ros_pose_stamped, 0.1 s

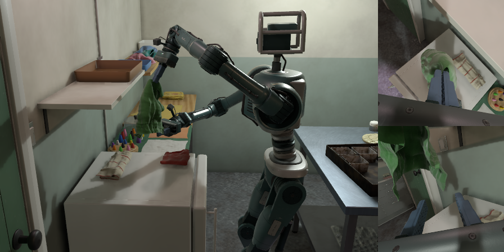R 553 37 220, 59 81 -4, 81 -59 0, 51. L 531 88 469, 43 31 -85, 59 -81 1, 2. Base. Camera 291 1581 773, 7 -95 -32, -100 -7 0
right_pose: {position: {x: 0.5527, y: 0.0367, z: 0.2201}, orientation: {x: -0.642, y: -0.327, z: -0.618, w: 0.315}}
right_gripper: {position: 0.0508}
left_pose: {position: {x: 0.5313, y: 0.0877, z: 0.4690}, orientation: {x: -0.913, y: -0.301, z: -0.262, w: 0.082}}
left_gripper: {position: 0.0019}
base: {forward: 0.0000, left: 0.0000, turn_left: 0.000}

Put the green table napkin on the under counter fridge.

right_pose: {position: {x: 0.5543, y: 0.0384, z: 0.2196}, orientation: {x: -0.641, y: -0.328, z: -0.617, w: 0.316}}
left_pose: {position: {x: 0.5312, y: 0.0877, z: 0.4691}, orientation: {x: -0.913, y: -0.301, z: -0.262, w: 0.082}}
left_gripper: {position: 0.0000}
